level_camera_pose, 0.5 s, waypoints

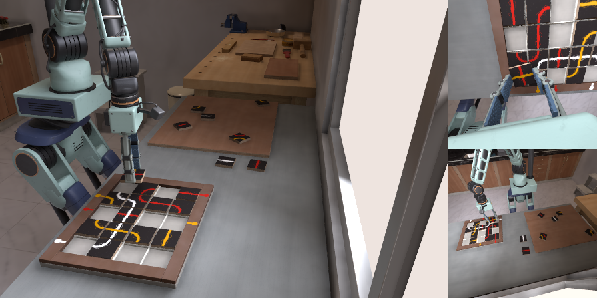R -231 486 833, 0 100 1, 0 1 -100, 54. Base. Camera 573, 1 45 89, 100 -2 0
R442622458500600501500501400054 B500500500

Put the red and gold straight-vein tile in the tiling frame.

R431626436500600500484500401048
